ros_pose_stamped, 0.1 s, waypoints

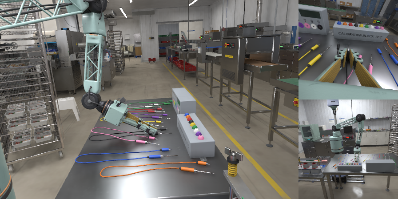R 471 -596 28, -8 -86 -50, -100 9 0, 12. Base. Camera -520 -578 473, 96 -1 -27, -3 -100 -6
pose: {position: {x: 0.4712, y: -0.5961, z: 0.0280}, orientation: {x: 0.584, y: -0.640, z: 0.337, w: 0.369}}
gripper: {position: 0.0124}
base: {forward: 0.0000, left: 0.0000, turn_left: 0.000}

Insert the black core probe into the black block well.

pose: {position: {x: 0.4712, y: -0.5961, z: 0.0580}, orientation: {x: 0.582, y: -0.670, z: 0.318, w: 0.332}}
gripper: {position: 0.0002}
base: {forward: -0.0005, left: 0.0000, turn_left: 0.000}
